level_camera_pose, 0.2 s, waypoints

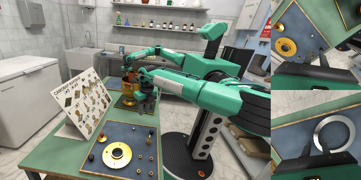R -60 491 1266, 0 100 0, 98 0 -21, 34. L 72 388 537, 1 100 0, 85 -1 53, 25. Base. Camera 541, 3 44 90, 100 -8 0
R485623566500600500598500479034 L518597384501600500585499553025 B500500500

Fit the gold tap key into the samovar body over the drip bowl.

L522602377501600501564499577025
